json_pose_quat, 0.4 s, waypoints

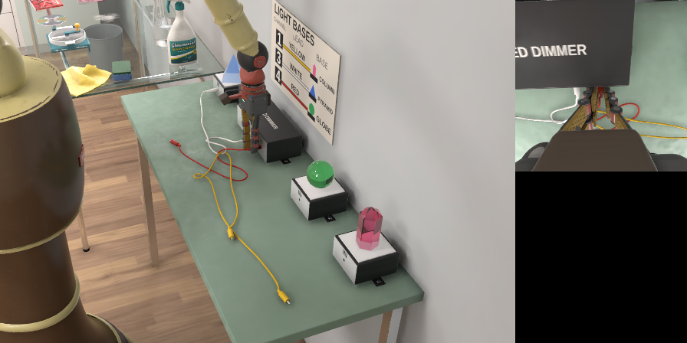R 624 265 42, 0 0 -100, 30 -95 0, 11. Base. Camera 505 -1249 1026, 7 81 -58, 100 -8 1
{"arm": {"position": [0.624, 0.265, 0.042], "rotation": [0.002, -0.988, -0.153, -0.002], "gripper": 0.011}, "base": [0.000, 0.000, 0.000]}

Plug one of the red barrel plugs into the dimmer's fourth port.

{"arm": {"position": [0.624, 0.265, 0.043], "rotation": [0.000, -0.988, -0.157, -0.005], "gripper": 0.028}, "base": [0.000, 0.001, 0.000]}
